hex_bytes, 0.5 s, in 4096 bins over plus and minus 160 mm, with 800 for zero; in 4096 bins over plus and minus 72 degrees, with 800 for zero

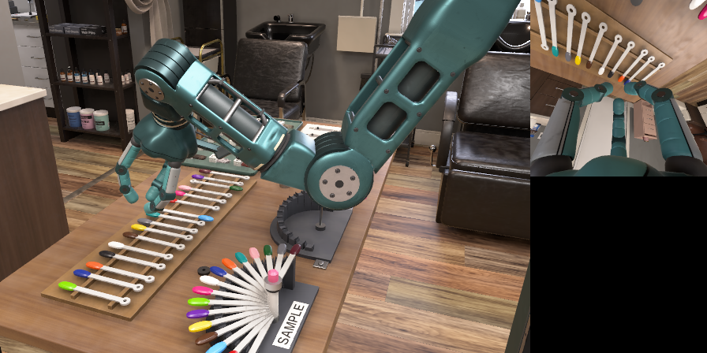R -193 358 702, -39 92 3, -34 -11 -94, 20, tips 0 -19 153, 16 9 153, -16 9 153. Base. Camera 1401, 0 42 91, 100 0 0

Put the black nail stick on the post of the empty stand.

7FA7FA802800800800DC78008008008008008008008008009F680481B
